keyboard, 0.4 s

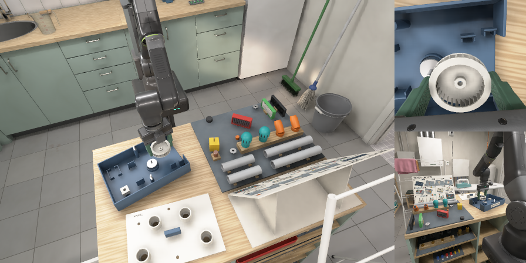R -176 706 555, 1 100 0, 85 -1 53, 73. Base. Camera 800, -4 74 67, 100 5 0

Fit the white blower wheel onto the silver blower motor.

> a36 f2 s24 x12
